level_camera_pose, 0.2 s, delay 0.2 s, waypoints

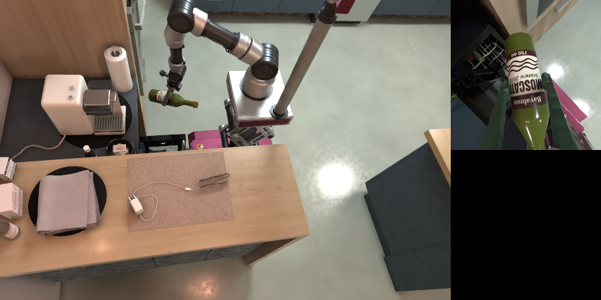R -120 1420 1035, -21 97 9, 39 0 92, 72. Camera 2219, 13 88 45, 99 -14 0
R470855509479597509539500592072

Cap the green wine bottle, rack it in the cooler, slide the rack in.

R471864506463593506516500599062
